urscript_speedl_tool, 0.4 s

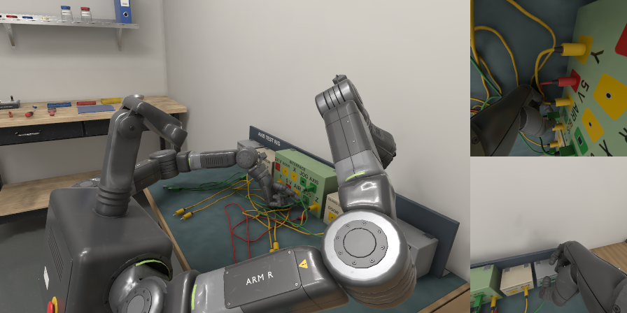R 317 259 669, 6 85 52, 99 0 -12, 14, tips 17 26 106, 17 67 108, 6 44 74, -10 41 66, -22 39 60. L 216 495 899, 91 15 -39, 15 -99 -2, 2, tips 14 -34 125, 17 -59 126, 6 -45 62, -10 -43 55, -22 -42 51. Base. Camera 531, 1 35 94, 100 -2 0

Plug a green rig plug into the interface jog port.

speedl(in_tool([0.000, -0.001, -0.001, 0.00, 0.00, 0.00]), a=5) # right
rq_move(219) # right
set_thumb([0.000, 0.000, 0.000]) # right
set_index([0.000, 0.000, 0.000]) # right
set_middle([0.000, 0.000, 0.000]) # right
set_ring([0.000, 0.000, 0.000]) # right
set_little([0.000, 0.000, 0.000]) # right
speedl(in_tool([0.009, 0.002, 0.007, 0.00, 0.00, 0.00]), a=5) # left
rq_move(255) # left
set_thumb([0.004, -0.023, -0.012]) # left
set_index([0.004, 0.026, -0.013]) # left
set_middle([0.000, 0.000, 0.000]) # left
set_ring([0.000, 0.000, 0.000]) # left
set_little([0.000, 0.000, 0.000]) # left
set_base([0.000, 0.000, 0.000])
